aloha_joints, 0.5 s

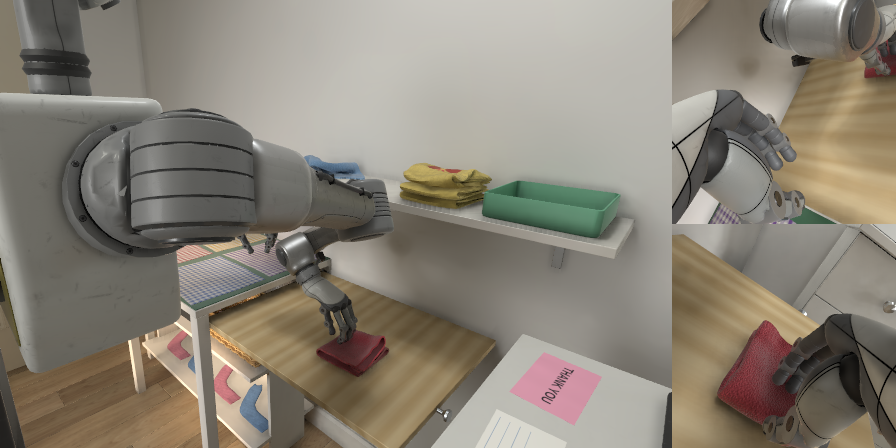R joints 79 3 -99 56 -109 104 -18, 556 5 766, 8 -14 -99, 2 -99 14, 32, tips 15 27 134, 25 75 136, 7 75 135, -12 76 131. L joints 9 66 -23 133 49 -54 13, 533 306 912, 18 0 -98, -75 65 -14, 30, tips 15 -28 134, 25 -74 136, 7 -74 135, -12 -74 132. Torso joints 727. Base. Camera -69 -563 1299, 70 66 -29, 69 -72 2
[0.161, 1.156, -0.394, 2.324, 0.849, -0.938, 0.219, 0.29, 0.015, -0.028, 0.134, 0.025, -0.074, 0.136, 0.007, -0.074, 0.135, -0.012, -0.074, 0.132, 1.376, 0.055, -1.727, 0.979, -1.899, 1.811, -0.316, 0.31, 0.015, 0.027, 0.134, 0.025, 0.075, 0.136, 0.007, 0.075, 0.135, -0.012, 0.076, 0.131, 0.727, 0.000, 0.000, 0.000]

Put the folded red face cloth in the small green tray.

[0.162, 1.155, -0.395, 2.323, 0.849, -0.938, 0.219, 0.29, 0.015, -0.028, 0.134, 0.025, -0.073, 0.136, 0.007, -0.075, 0.135, -0.012, -0.074, 0.132, 1.349, 0.038, -1.743, 0.945, -1.914, 1.786, -0.322, 0.31, 0.015, 0.027, 0.134, 0.025, 0.075, 0.136, 0.007, 0.075, 0.136, -0.012, 0.075, 0.131, 0.727, 0.000, 0.000, 0.000]
